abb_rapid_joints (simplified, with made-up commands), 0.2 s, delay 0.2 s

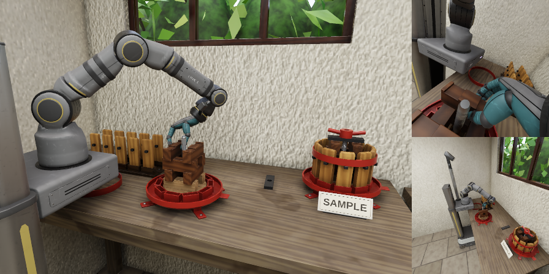R joints 60 45 19 81 -1 97 -122, 290 -251 175, -44 -2 -90, 0 100 -2, 23, tips 13 20 104, 21 56 105, 6 56 105. Torso joints 582. Base. Camera -503 -668 444, 90 35 -26, 37 -93 0
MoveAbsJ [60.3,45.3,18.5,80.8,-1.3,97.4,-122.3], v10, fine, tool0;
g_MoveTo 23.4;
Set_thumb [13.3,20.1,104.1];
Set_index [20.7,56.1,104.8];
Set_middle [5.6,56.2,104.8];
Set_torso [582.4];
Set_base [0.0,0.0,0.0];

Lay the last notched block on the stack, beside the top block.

MoveAbsJ [60.3,44.7,18.7,80.8,-1.1,98.0,-122.1], v20, fine, tool0;
g_MoveTo 32.2;
Set_thumb [13.0,14.4,104.4];
Set_index [20.7,62.2,104.9];
Set_middle [5.8,62.4,104.9];
